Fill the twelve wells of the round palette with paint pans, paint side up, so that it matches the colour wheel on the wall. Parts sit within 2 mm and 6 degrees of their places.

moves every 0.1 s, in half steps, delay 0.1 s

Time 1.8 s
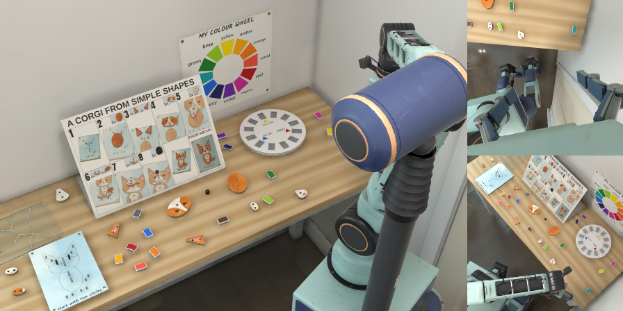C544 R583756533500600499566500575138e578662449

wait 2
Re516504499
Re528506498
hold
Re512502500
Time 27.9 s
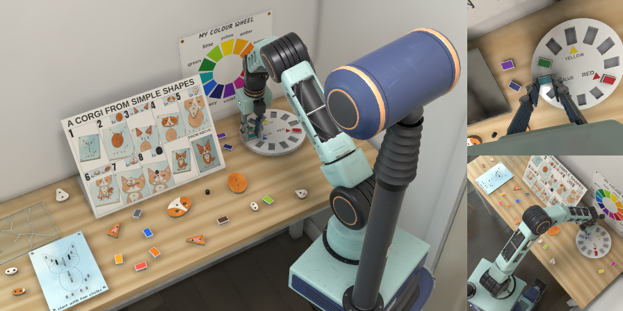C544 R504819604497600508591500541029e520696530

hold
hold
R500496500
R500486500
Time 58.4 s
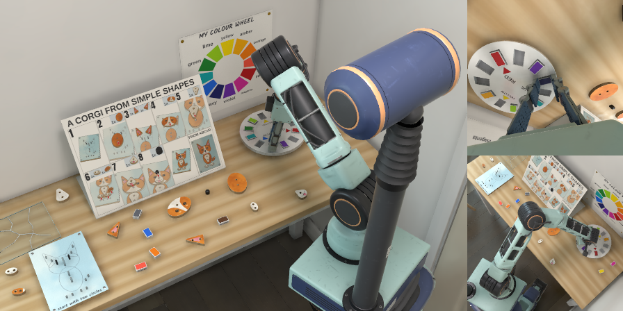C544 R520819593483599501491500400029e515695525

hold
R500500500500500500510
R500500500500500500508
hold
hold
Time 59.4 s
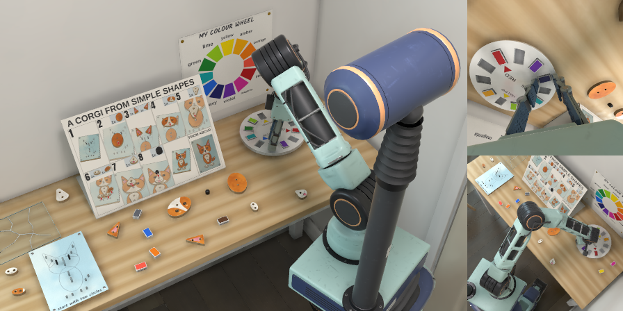C544 R520816593483599501491500400037e515693524

R574472530500494498500
R594482538499494496500
R602494540500494492500
R605500542500494490500
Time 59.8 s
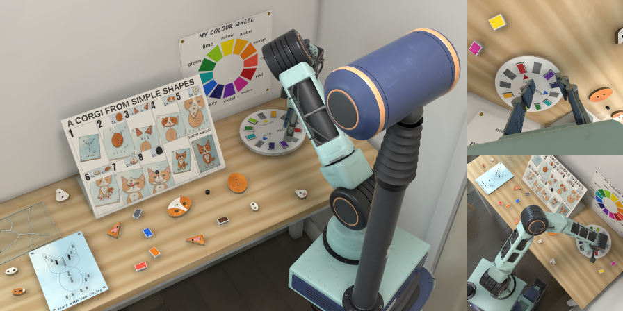C544 R535810599485599501494500400054e522692528

R602504540500494488500
R596508539500496488500
R583514534501496487500
R567518527502496489500e510530529
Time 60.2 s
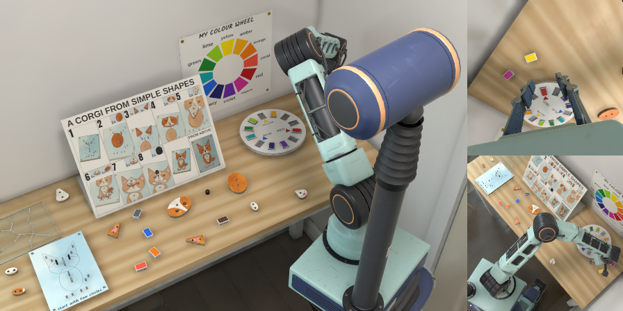C544 R557811607493600499498499400054e529698538

R542518518502496491500
R522516510501498494500
R509510502501500496500
hold
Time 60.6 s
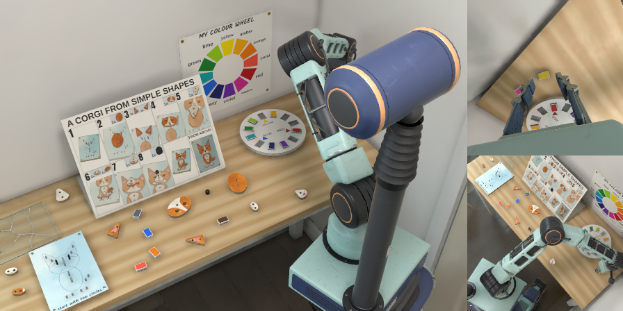C544 R567814611498600499501500400054e531704543

hold
hold
hold
R500514502500498500488
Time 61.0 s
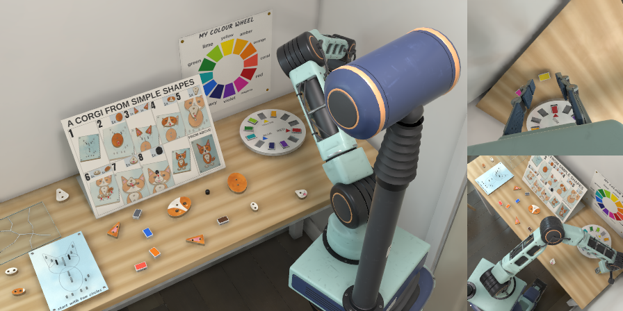C544 R568815611500600500501500400054e530704542

R498528502
R498534502500498500500
R498528502500498500500
R500520502500498500500
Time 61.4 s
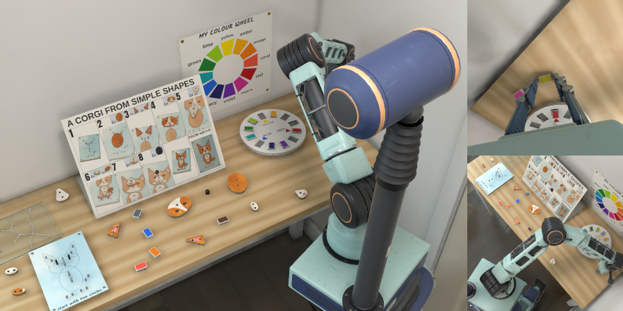C544 R567820612500600500502500400042e531706544

R500512500500498500482
R500504500
hold
hold
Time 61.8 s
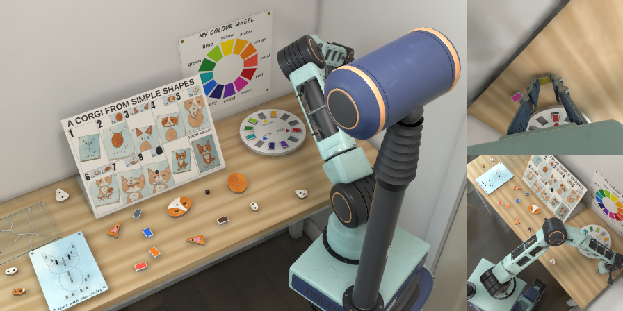C544 R567823612500600500503500400029e531708545

R500482500
R496464501
R481450506502496500500
R458450513500488498500
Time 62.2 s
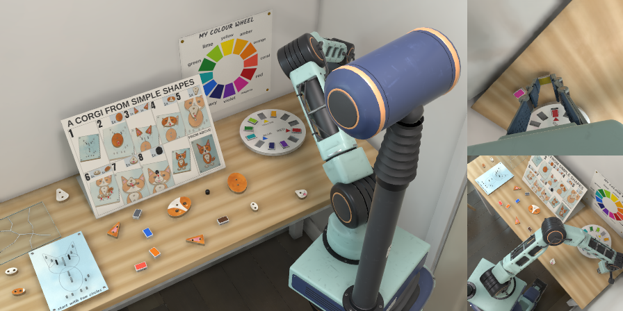C544 R567819612500600500503500400029e531706544

R425458524500482498500
R397470536500480500500
R382486541500478500500
R379498539500478500500
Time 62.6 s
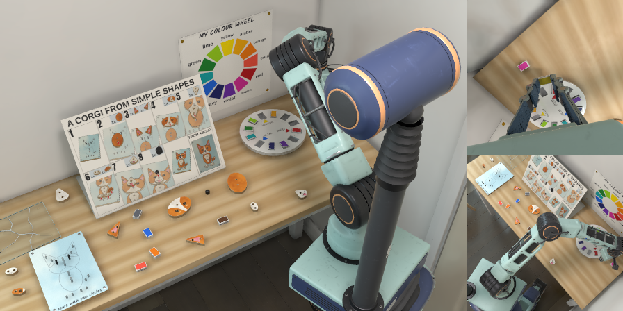C544 R549809618500600500517500401029e526704540

R379506539500478500500e465546507
R383510538500478502500
R395518534500478502500
R414522530502480502500
